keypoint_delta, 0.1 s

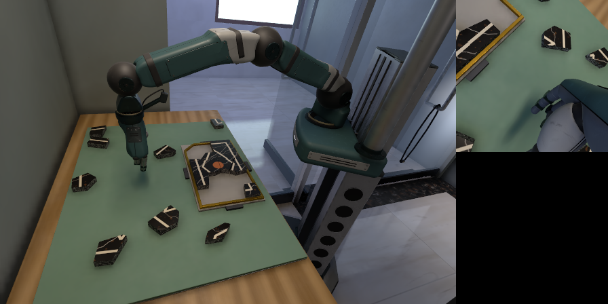R -209 427 578, -15 80 58, 20 60 -77, 50, tips 15 3 125, 15 91 126, 6 43 74. Base. Camera 515, 6 56 83, 99 -11 0

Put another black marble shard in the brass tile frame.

R462500487519514492480500490t500500500i500500500m500500499 B500500500
